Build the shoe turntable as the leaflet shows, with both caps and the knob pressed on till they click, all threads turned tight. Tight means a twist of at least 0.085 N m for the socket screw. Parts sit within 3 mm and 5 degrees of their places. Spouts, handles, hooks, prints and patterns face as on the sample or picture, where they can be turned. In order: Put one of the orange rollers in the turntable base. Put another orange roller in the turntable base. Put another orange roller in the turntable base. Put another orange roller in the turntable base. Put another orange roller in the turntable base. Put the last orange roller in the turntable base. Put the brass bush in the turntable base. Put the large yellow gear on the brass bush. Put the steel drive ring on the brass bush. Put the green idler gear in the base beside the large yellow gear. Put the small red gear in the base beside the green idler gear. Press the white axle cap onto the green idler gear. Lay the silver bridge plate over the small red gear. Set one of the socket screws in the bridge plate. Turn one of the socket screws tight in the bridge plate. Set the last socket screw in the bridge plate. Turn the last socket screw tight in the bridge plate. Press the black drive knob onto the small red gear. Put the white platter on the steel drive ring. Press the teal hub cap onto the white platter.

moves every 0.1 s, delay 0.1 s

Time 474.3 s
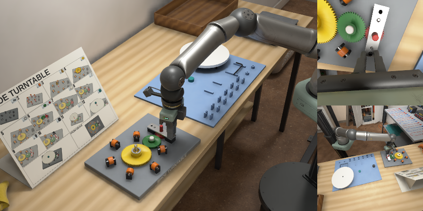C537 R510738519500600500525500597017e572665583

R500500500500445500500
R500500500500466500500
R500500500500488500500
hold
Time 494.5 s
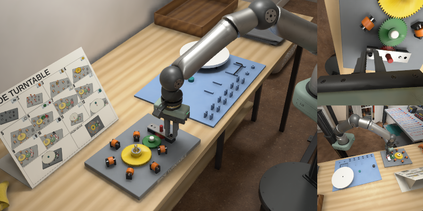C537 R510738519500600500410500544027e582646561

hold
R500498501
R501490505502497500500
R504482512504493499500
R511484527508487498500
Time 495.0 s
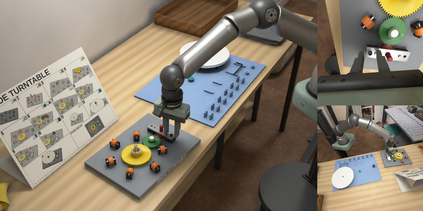C537 R510737520500600501410500543028e583645562

R517491543512481497500
R519497550514477496500
R518501550515475494500
R518503548516475492500
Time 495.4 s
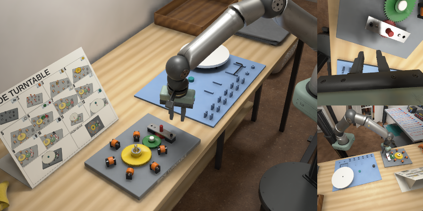C537 R516732536501598517402498517028e588637565

R517503546515476491500e505493508
R516502544515477489500e503495508
R516503543515478488500e503496506
R516502541515478487500
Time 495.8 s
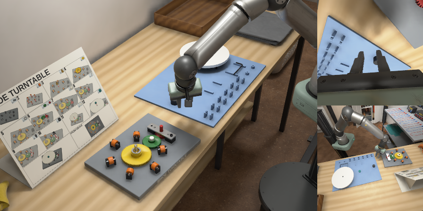C537 R523733557503591540402511481028e591633569

R516501542515479485500
R516501541515480484500
R516502541514480483500
R516502541514481482500
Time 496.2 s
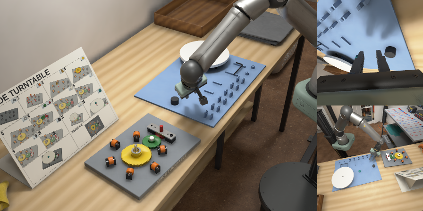C537 R530734576504579561418538457028e592632570

R516502542514483481500e497502506
R516501543514484480500e496504507
R517501544514485479500e496504506
R518501545514486478500e495505506
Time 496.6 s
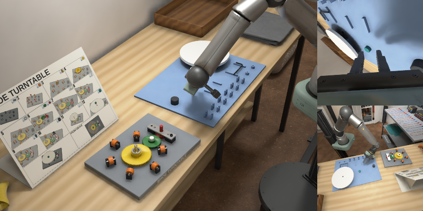C537 R536735595505562578447568449028e591632573

R518501547514487477500e494506507
R518504547513489478500e493508508
R517507543511491481500e491510508
R513510531507495487500
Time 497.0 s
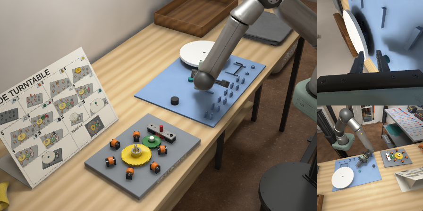C537 R544736615506542590484590459028e588635576

R508511518504498493500
R503508507502499497500
R501503502
hold
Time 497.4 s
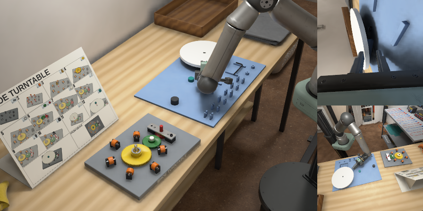C537 R548740625506534594498594466028e585639578

hold
R500500506
R501500513
R502500517
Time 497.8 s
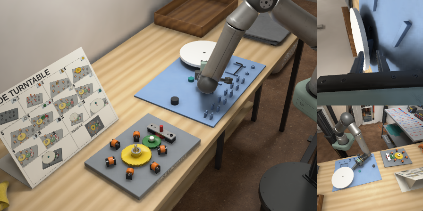C537 R548740627506534594498594466028e585639578

R502500517
R501500515
R501500512
R501500506
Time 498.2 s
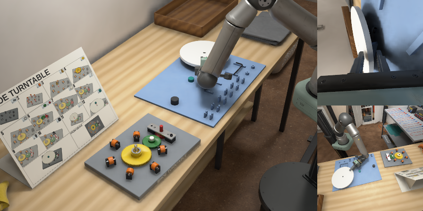C537 R548740634506534594498594466028e585639581

hold
hold
R500500500500500500472
hold
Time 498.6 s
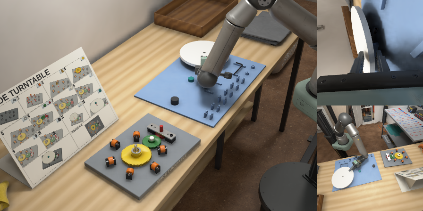C537 R548740635506534594498594466025e585639582

hold
hold
R500502500498500500500
R500498500501500500500
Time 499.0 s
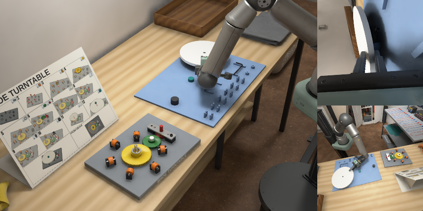C537 R548739635506531595498595469019e585640581

R499495500505500499500
R499493500507500498500
R500492500507499498500
R500491501507499499500
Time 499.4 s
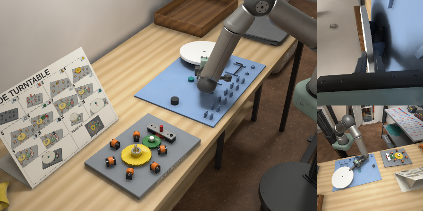C537 R548736635507518598498598482014e583643578

R500492500508500499500e496507497
R499492499509500498500
R500487499510500499500
R501483494506499499500
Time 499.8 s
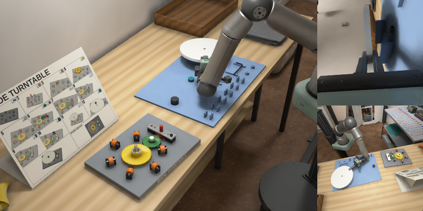C537 R548732635507504600500600496012e581646575

R502479486503499500500
R504479471503498500500
R505484457503497500500
R506489450502497500500e508493478
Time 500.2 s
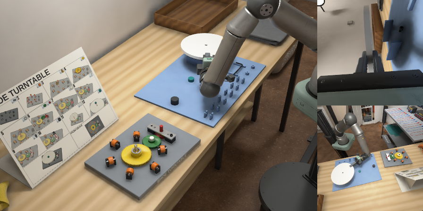C537 R550724625504501600500600499012e584642571

R507494449502497500500
R506497448502497500500
R507498446502497500500
R507500447502496500500
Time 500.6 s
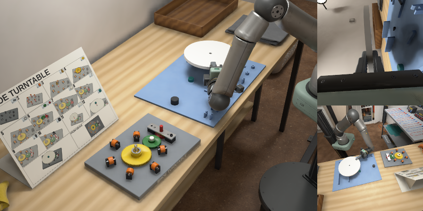C537 R553722602500501600500600499012e588639560

R506501448502496500500
R506502447502496500500e510507462
R506503447502496500500e515509454
R506507447502496500500e514513457
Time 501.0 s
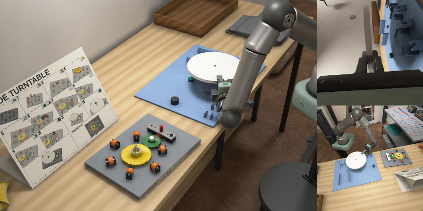C537 R557723579495501600500600499012e591641547

R506512450502497500500e513517458
R506519456502497500500e509522463
R505524463e507526467
R503524478502498500500e506525472
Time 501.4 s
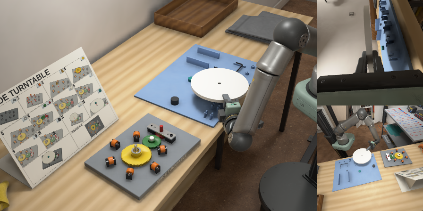C537 R560730558490501600501600499012e597648529

R501519490e503519482
R500510498e500511492
R500503500
hold
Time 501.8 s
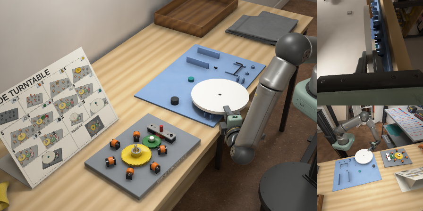C537 R560737554489501599501600499012e599656521

hold
R501504499
R502509498
R501507498
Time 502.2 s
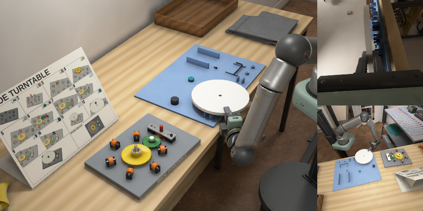C537 R561739553489501599500600499012e599657521

R501501500503500501500
hold
R500499500
R500500500499500499516
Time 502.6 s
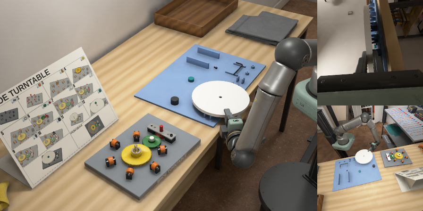C537 R561740553489499599500600500012e598659520

hold
hold
hold
R500500498
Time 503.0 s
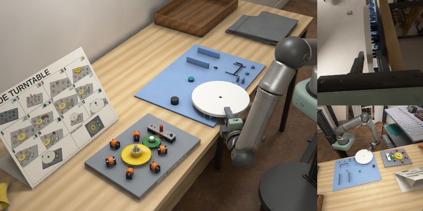C537 R561740553489500599500600500028e598658520

R501500487
R502500476
R503500473e509508486
R502498478e513505484
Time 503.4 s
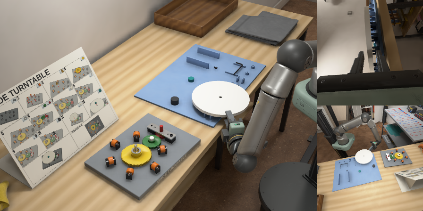C537 R562740546489500599500600500028e600660518

R501489489497500502500e513490493
R501479503493500505500e510472508
R501472519488501508500
R500470531484501511500
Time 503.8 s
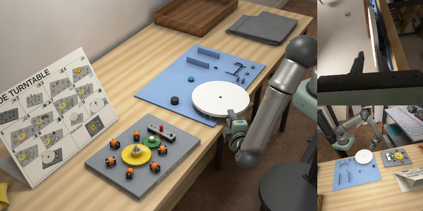C537 R562734544489507599495600492028e605655516

R500475542481502513500
R501484548479504513500
R501491550478505513500
R501495551477506514500
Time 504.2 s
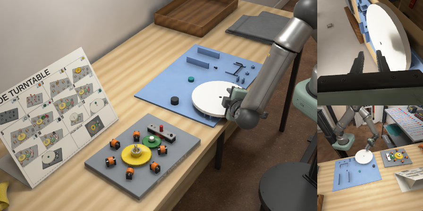C537 R562725563489534593476590464028e610632532

R501498551476508514500
R501500551476510513500
R501502550476511512500
R502503550475511512500
